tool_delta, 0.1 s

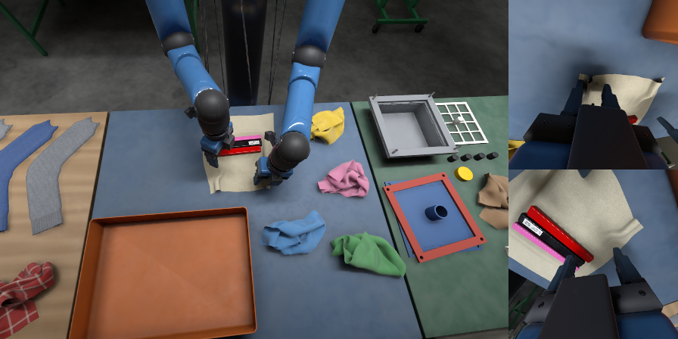R -69 637 320, 0 100 0, -43 0 -90, 72. L 67 685 250, -23 97 -1, -97 -23 -7, 36. Base. Camera 704, 5 92 39, 100 -6 0

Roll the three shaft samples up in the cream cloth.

R503483501500500482500 L500499502500500500501 B500500500
